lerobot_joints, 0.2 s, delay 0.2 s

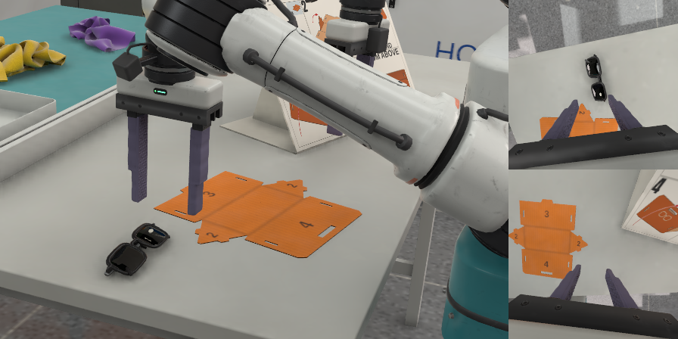R joints 116 61 -101 112 -71 92 -123, 404 -263 103, 0 8 -100, -11 -99 -8, 60. L joints 114 16 -114 78 -63 80 -30, 517 79 70, 0 1 -100, 100 10 0, 72. Torso joints 230. Base. Camera -27 906 515, 42 -83 -37, -88 -47 6
{"right_j1.pos": 116.1, "right_j2.pos": 61.2, "right_j3.pos": -101.3, "right_j4.pos": 112.4, "right_j5.pos": -71.0, "right_j6.pos": 92.5, "right_j7.pos": -122.9, "right_grip.pos": 47, "left_j1.pos": 114.5, "left_j2.pos": 15.9, "left_j3.pos": -114.0, "left_j4.pos": 77.7, "left_j5.pos": -63.3, "left_j6.pos": 80.1, "left_j7.pos": -30.0, "left_grip.pos": 56, "t1.pos": 229.7, "forward.pos": 0.0, "left.pos": 0.0, "turn_left.pos": 0.0}

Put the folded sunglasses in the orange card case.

{"right_j1.pos": 116.1, "right_j2.pos": 61.2, "right_j3.pos": -101.3, "right_j4.pos": 112.4, "right_j5.pos": -71.0, "right_j6.pos": 92.5, "right_j7.pos": -122.9, "right_grip.pos": 47, "left_j1.pos": 114.8, "left_j2.pos": 20.2, "left_j3.pos": -114.4, "left_j4.pos": 77.9, "left_j5.pos": -63.7, "left_j6.pos": 81.1, "left_j7.pos": -32.0, "left_grip.pos": 63, "t1.pos": 229.7, "forward.pos": 0.0, "left.pos": 0.0, "turn_left.pos": 0.0}
